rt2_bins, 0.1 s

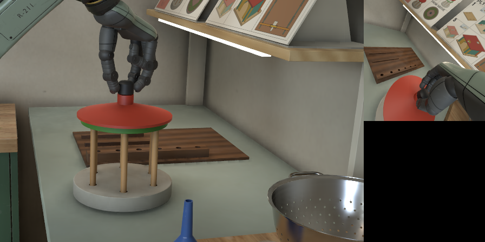R 500 -189 232, 0 0 -100, 100 9 0, 29, tips 20 32 149, 31 80 150, 8 80 150, -14 51 69. Base. Camera -92 -1070 436, 62 74 -25, 77 -63 5

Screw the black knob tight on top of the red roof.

0 128 127 128 128 128 157 200 128 131 128 127 125 128 128 128 128 128 128 131 128 128 128
